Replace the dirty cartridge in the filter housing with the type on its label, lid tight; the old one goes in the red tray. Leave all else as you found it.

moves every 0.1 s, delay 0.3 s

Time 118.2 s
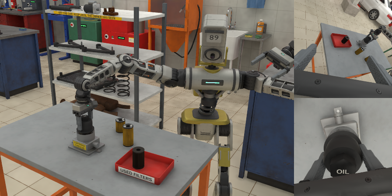C521 R423676602500600500432500427068e468611657 L623599584416541463449466579110e699639622

R500502500500561500500
R500502500500561500500
R500502500500562500500
R500502500500562500500
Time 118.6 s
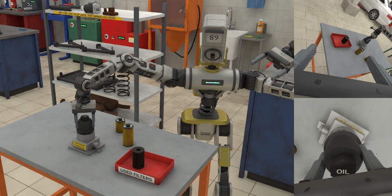C521 R423676602500600500400500508068e470609656 L623598584416541463449466579110e699639622

R500501500500561500500
R500501500500561500500
R500501500500562500500
R500501500500561500500
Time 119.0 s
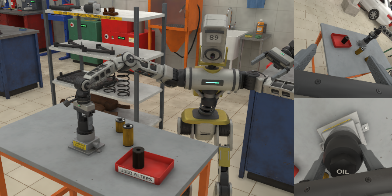C521 R423677602500600500444500583068e472607653 L623598584416541463449466579110e699639622

R500501500500561500500
R500501500500561500500
R500501500500561500500
R500501500500560500500
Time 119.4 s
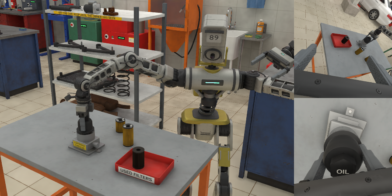C521 R424677602500600500531500595068e475605650 L623598584416541463449466579110e699639622

R500501500500560500500
R500501500500561500500
R500501500500561500500e504499496
R500500500500557500500
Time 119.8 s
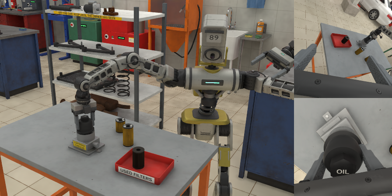C521 R424677602500600500593500536068e477604646 L623598584416541463449466579110e699639622

R500500500500536500500
R500500500500513500500
hold
hold
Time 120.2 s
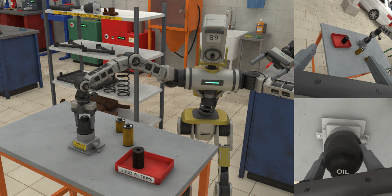C521 R424677602500600500594500465068e479604644 L623599584416541463449466579110e699639622

R500500500500485500512
R500500500500469500500
R500500500500455500500
R500500500500446500500
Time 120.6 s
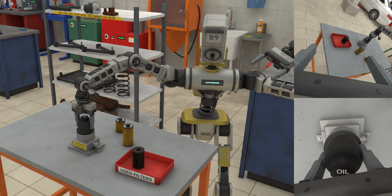C521 R424677602500600500595500468080e479604644 L623598584416541463449466579110e699639622

R500500500500441500500
R500500500500440500500
R500500500500440500500
R500500500500440500500
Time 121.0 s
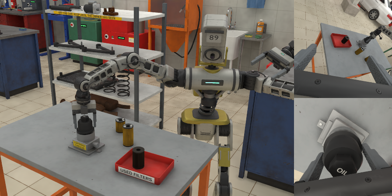C521 R424677602500600500591500541080e476605648 L623598584416541463449466579110e699639622

R500500500500441500500
R500500500500441500500
R500500500499440500500
R499500500500440500500
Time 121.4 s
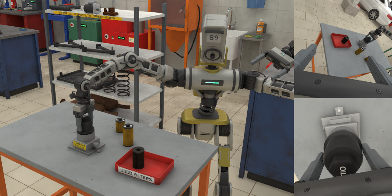C521 R424677602500600500536500593080e474606650 L623598584416541463449466579110e699639622

R500500500500441500500
R500501500500441500500
R500500500500440500500
R500500500500440500500
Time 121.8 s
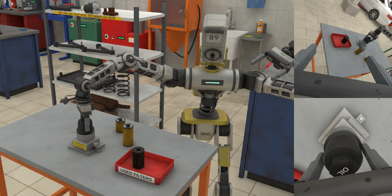C521 R423677602500600500442500581080e471608654 L623598584416541463449466579110e699639622

R500500499500440500500
R500500500500441500500
R500500500500441500500
R500500500500440500500
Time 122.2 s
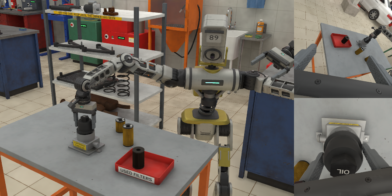C521 R424677602500600500400500507080e469611657 L623598584416541463449466579110e699639622

R500500500500440500500
R500501500500440500500
R500500500500440500500
R500500500500441500500
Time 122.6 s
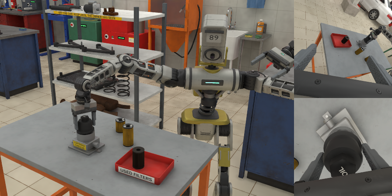C521 R423677602499600500424500435080e468612658 L623598584416541463449466579110e699639622

R500500500500441500500
R500500500501444500500
R500500500501465500500
R500500500500487500500
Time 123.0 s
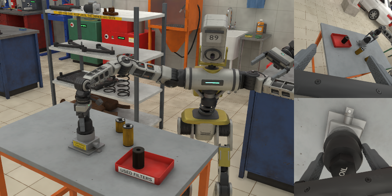C521 R423677602500600499512499401080e466615660 L623598584416541463449466579110e699639622

R500500500
hold
R500500500500503500460
R500500500500515500460
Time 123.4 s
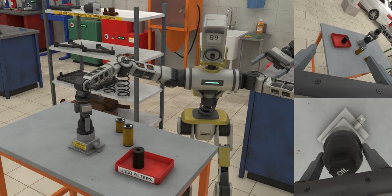C521 R423677602500600500543500410080e466615660 L623598584416541463449466579110e699639622

R500500500500529500460
R500500500500544500490
R500500500500554500490
R500500500500558500490
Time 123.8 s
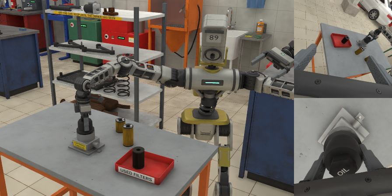C521 R423677602500600500522500403068e466615659 L623598584416541463449466579110e699639622

R500500500500559500500
R500500499500560500500
R500500499500560500500
R500500499500559500500
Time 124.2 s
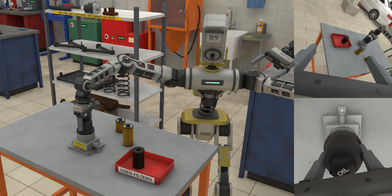C521 R423677602500600500443500418068e467613658 L623598584416541463449466579110e699639622

R500500499500559500500
R500500499500559500500
R500500499500559500500
R500500499500559500500
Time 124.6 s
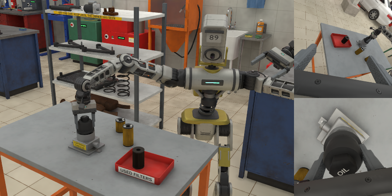C521 R423677602500600500400500491068e469611656 L623598584416541463449466579110e699639622

R500500499500560500500
R500500499500560500500
R500501499500559500500
R500501500500559500500
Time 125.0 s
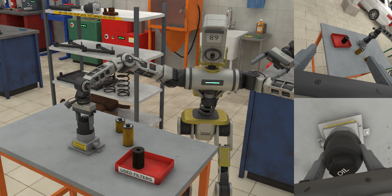C521 R424677602500600500429500571068e471608654 L623598584416541463449466579110e699639622

R500501500500559500500
R500501500500559500500
R500501500500559500500
R500501500500560500500
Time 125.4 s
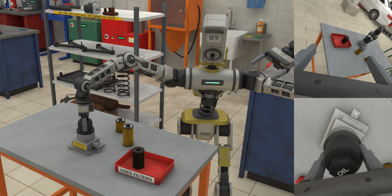C521 R424677602500600500509500600068e473606652 L623598584416541463449466579110e699639622

R500501500500560500500
R500501500500559500500
R500501500500559500500
R500501500500559500500
